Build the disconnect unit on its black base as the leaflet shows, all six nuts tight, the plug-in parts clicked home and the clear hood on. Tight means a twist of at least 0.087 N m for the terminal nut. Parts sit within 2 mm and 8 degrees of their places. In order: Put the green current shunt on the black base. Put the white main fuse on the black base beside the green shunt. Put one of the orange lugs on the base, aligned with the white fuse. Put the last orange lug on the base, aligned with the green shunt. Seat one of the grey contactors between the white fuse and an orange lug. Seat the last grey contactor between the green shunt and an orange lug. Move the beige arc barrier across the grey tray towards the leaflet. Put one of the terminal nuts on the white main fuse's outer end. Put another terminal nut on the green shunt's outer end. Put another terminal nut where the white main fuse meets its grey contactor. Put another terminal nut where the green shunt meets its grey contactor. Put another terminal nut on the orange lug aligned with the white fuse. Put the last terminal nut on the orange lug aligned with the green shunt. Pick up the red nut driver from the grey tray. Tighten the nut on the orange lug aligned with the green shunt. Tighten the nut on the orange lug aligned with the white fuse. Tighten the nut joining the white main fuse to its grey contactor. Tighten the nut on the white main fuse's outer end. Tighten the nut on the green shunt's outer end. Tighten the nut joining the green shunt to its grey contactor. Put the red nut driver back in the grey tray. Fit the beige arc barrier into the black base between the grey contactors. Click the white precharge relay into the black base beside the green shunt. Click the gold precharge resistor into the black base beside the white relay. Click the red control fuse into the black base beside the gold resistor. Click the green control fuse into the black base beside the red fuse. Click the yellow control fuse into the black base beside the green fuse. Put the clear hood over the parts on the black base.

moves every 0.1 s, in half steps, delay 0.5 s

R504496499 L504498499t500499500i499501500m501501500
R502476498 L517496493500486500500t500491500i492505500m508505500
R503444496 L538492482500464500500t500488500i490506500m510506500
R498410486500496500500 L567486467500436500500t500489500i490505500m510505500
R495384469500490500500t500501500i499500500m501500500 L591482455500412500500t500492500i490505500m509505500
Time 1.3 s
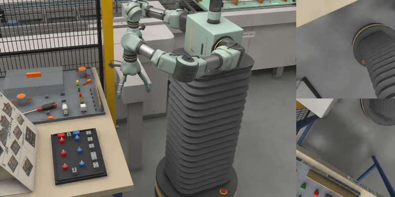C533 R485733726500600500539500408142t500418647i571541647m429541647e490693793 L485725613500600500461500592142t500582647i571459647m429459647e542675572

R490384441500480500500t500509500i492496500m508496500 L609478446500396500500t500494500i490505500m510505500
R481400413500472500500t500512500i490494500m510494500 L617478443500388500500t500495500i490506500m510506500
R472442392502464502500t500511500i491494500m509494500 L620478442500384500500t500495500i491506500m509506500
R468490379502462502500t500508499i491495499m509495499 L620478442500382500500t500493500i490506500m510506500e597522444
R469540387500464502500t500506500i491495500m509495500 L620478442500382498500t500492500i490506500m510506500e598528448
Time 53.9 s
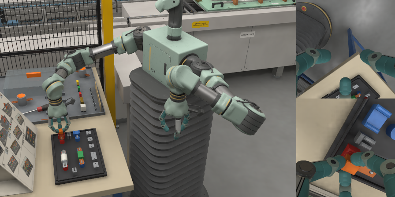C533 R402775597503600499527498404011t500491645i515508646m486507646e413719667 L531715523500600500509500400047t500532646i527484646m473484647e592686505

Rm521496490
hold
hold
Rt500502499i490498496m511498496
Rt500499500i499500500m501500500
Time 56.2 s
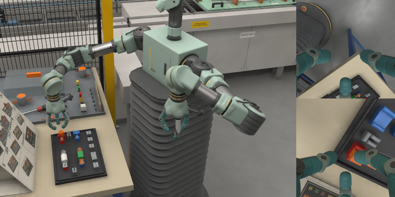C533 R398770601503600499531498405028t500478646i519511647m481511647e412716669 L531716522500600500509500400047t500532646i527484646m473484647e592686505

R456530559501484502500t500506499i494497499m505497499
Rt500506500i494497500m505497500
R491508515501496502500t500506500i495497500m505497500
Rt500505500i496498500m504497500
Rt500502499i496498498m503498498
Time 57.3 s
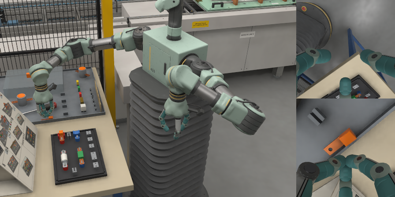C533 R377775626500600500554500416000t500492647i506504647m493504647e411712689 L531715523500600500509500400047t500532646i527484646m473484647e592686505

R508524514
R512510521
R513502525
R515500528
R513500529t500511494i485492490m515491490
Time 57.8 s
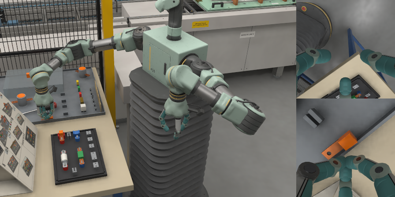C533 R378780627501600500554500416000t500494646i505503647m494503646e412715688 L530715523500600500509500400047t500532646i527484646m473484647e592686505

R514498527t500510495i486494492m514492492
R514496527i485494491m514491491
R512490523500502500500t500509495i487495492m513492492
R511474519500506500500
R507460516500514500500i487495492
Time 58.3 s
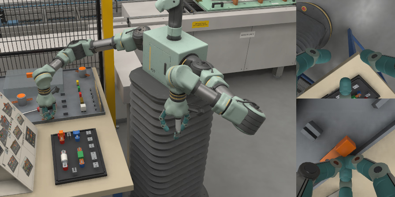C533 R380782631500600500554500416000t500494646i505501646m494504647e412716693 L531715523500600500509500400047t500532646i527484646m473484647e592686505

R509458520500528500500t500503497i493498495m506496495
R512466527500540500500t500491499i506505498m494503498
R516478535500548500500t500488500i514510500m486507500
R518486536500550500500t500486501i514510501m486508501
R513490529500538500500t500489501i511507501
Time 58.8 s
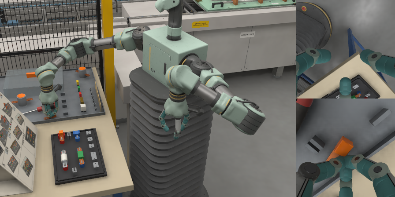C533 R382779635500600500552500415000t500494647i505501647m494504647e413715698 L530715523500600500509500400047t500532646i527484646m473484647e592686505

hold
R503496507m498501500
hold
hold
hold
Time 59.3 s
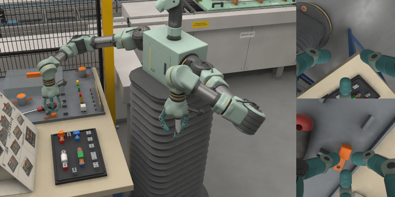C533 R384775640500600500525500403027t500479647i519511647m481511647e414714705 L531715523500600500509500400047t500532646i527484646m473484647e592686505

hold
R500498500500466500500
R499498498500432500500
R497498497500402500500
R496498495500390500500
R496498495500386500500
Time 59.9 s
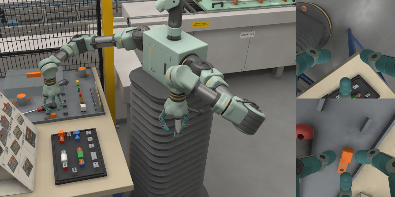C533 R385775641500600500522500402032t500476647i521512646m479512647e415714705 L530715523500600500509500400047t500532646i527484646m473484647e592686505

R496498495500386500500
R496496495500386500500
R497498497500386500500
R497496497500386500500
R497498497498386501500
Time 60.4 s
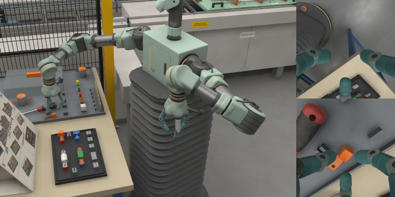C533 R384775640500600500571500430032t500476647i521512646m479512647e413711704 L530715523500600500509500400047t500532646i527484646m473484647e592686505

R496496495500386500500
R496498495500392500500
R498498496500420500500
hold
hold
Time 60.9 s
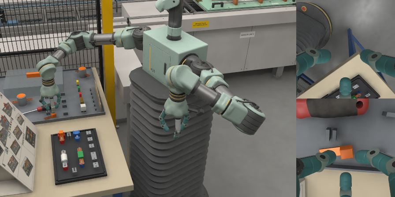C533 R383775639500600501600500492032t500476647i521512646m479512647e412708703 L530715523500600500509500400047t500532646i527484646m473484647e592686505

hold
hold
hold
R502516504500498500500
R503534503
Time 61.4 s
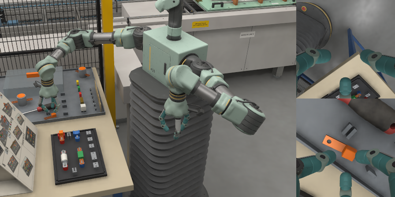C533 R382775638500600500588500548032t500476647i521512646m479512647e412705701 L530715523500600500509500400047t500532646i527484646m473484647e592686505

R503548503
R503548503
R501534502
hold
hold
R503498501
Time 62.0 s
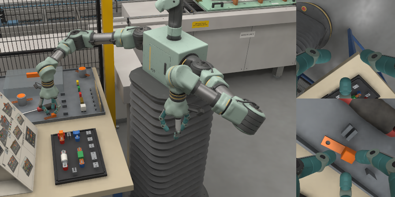C533 R382779639500600500587500549032t500476647i521512646m479512647e412707701 L531715523500600500509500400047t500532646i527484646m473484647e592686505

hold
Rt500505500i496498500m505497500
hold
Rt500505500i496498500
Rt500505500i496498500m505497500
Rt500505500i496498500m505497500
Rt500505500i498499500m503498500
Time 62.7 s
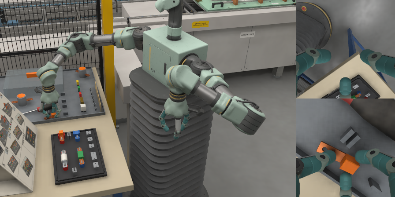C533 R382784638500600500587500549032t500476647i521512646m479512647e412709701 L531715523500600500509500400047t500532646i527484646m473484647e592686505

Rt500505500i500501500m500500499
Rt500505500
Rt500501499i498499499m503499498
Rt500504497i491494496m510495496
Rt500508495i485490492m516491492
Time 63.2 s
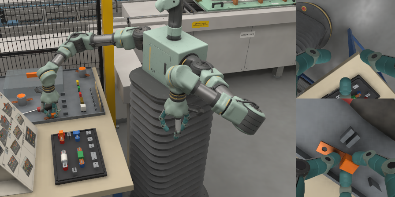C533 R382784639500600500587500549019t500484647i516509647m485509647e412709701 L530715523500600500509500400047t500532646i527484646m473484647e592686505

Rt500512494i481490490m519490490
Rm517492491
Ri482493490
hold
hold
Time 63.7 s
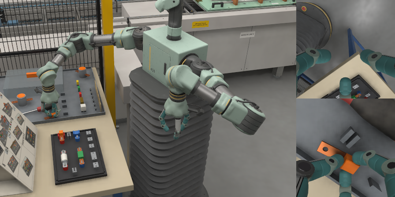C533 R382784639500600500587500549014t500489646i516508647m486507646e412709701 L530715523500600500509500400047t500532646i527484646m473484647e592686505

R504472498500498500500
R511446491500490500500
R534428467498468501500
R558428443501444502500
R579440418501424502500
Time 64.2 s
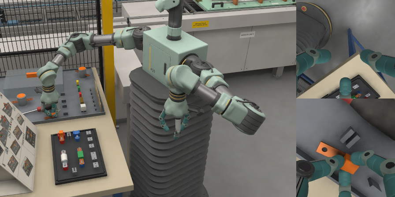C533 R382784639500600500587500549012t500490646i515508646m487506646e412709701 L530715523500600500509500400047t500532646i527484646m473484647e592686505

R591452404501412502500i482492490m518493490
R595462400501408502500
R597466399501406502500
R597470399503404501500
R598474401502404499500
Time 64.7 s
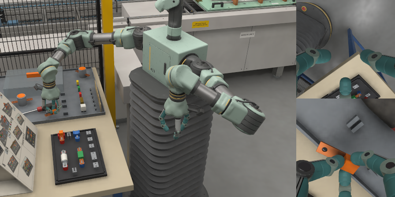C533 R387774633499600500577500564012t500490646i515508646m487506646e411703698 L530715523500600500509500400047t500532646i527484646m473484647e592686505

R596486402502406499500
R591500409502412499500
R567524430501434502500t500510495i481493490m518493491
R543540459500458500500
R519538483
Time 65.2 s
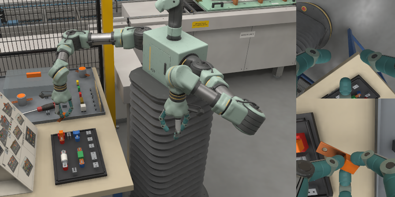C533 R406767613498600500524500597012t500490646i515508646m487507646e408698681 L530715523500600500509500400047t500532646i527484646m473484647e592686505

hold
hold
hold
hold
R503498501t500509495m519494490
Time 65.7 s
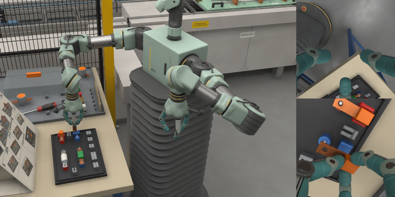C533 R420770598497600501476498597012t500490646i515508646m487507647e410699666 L531716522500600500509500400047t500532646i527484646m473484647e592686505

hold
hold
R502498504501498502500
R502498505503496501500
R502500505
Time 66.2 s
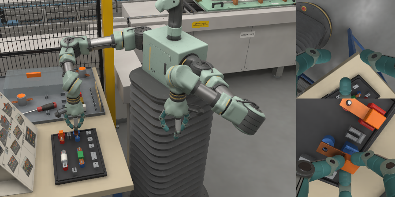C533 R420772598498600500475499597012t500490646i515508646m487507647e410700666 L531715523500600500509500400047t500532646i527484646m473484647e592686505

R502504504
R502508504
R501512502
R502512504
R502512504
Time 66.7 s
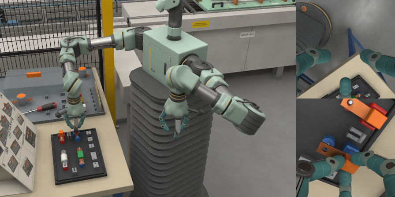C533 R420772598497600501473498596012t500490645i515508646m487507647e410700665 L531715523500600500509500400047t500532646i527484646m473484647e592686505

R502512504
R501512502
R501512502t500507496i481493490m519494490
R499510503
R499506503
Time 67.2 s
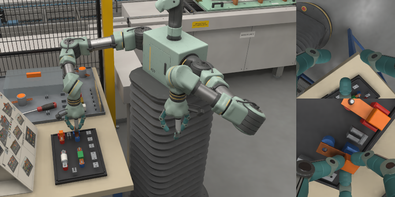C533 R421775598497600502473498596012t500491645i515508646m487507647e410701665 L531715523500600500509500400047t500532646i527484646m473484647e592686505

hold
hold
Rt500506497i485495492m514495493
Rt500502499i495498498m505498498
Rt500499500i501500500m499500500
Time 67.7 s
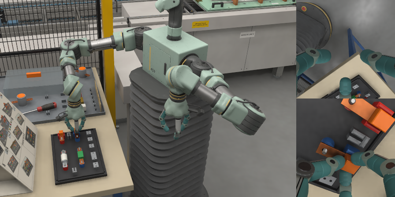C533 R421777598498600502473498596012t500491645i515508646m487507647e410703665 L531715522500600500509500400047t500532646i527484646m473484647e592686505

R502500504t500498500i501501500m498501500
Rt500497500i502502500m497502500
Rt500496499i503502499m496503500
Rt500492501i505504500m494504501
Rt500492501m494504501
Ri501501500
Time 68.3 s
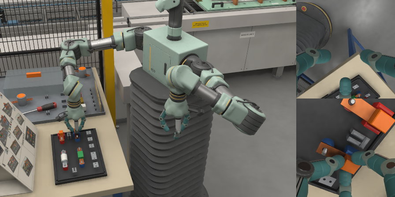C533 R420777598498600502473498596014t500489646i517509647m486507647e410703665 L531715523500600500509500400047t500532646i527484646m473484647e592686505

Ri498499500m499501500
R499494503
R497472503t500499500i498499500
R492446510m501499500
R467432530
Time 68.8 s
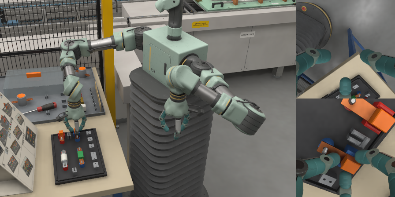C533 R421777598497600502473498596029t500480646i522512647m480511647e410703665 L531715523500600500509500400047t500532646i527484646m473484647e592686505

R441432555501498502500t500495500i504502500m497502500
R414448578t500487500i511507500m489506500
R400462589500496500500t500484500i514508500m486508500
R393474594
R393480594
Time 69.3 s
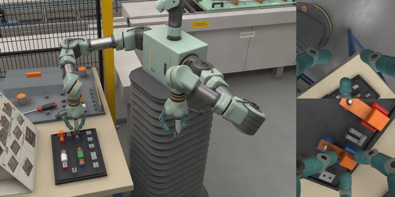C533 R419772599497600502473498596028t500478646i519511646m480511647e410699666 L531715522500600500509500400047t500532646i527484646m473484647e592686505

R393486594500498500500
R397492592
R411504580501498502500
R430512564501498502500
R457514541
